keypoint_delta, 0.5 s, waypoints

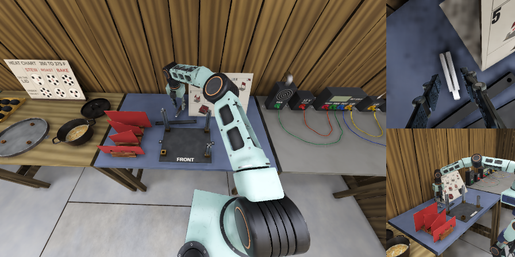R -93 665 671, 5 99 13, 94 0 -35, 44. Head 11 54. Camera 728, 0 81 59, 100 0 0

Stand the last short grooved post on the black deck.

R499537499500499502500499502
